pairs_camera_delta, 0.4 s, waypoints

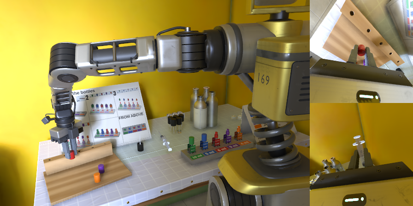R 546 -146 1149, -11 -29 95, 99 -7 9, 15. L -320 193 902, 4 95 32, 50 -30 81, 21. Base. Camera 1293, -4 -95 -31

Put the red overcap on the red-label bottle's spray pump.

R: grip=-15 | L: position x=+77 y=-41 z=+6 rotation rx=-0.2 ry=+0.1 rz=-0.1 grip=-8 | base forward=+0 left=+0 turn_left=+0.0
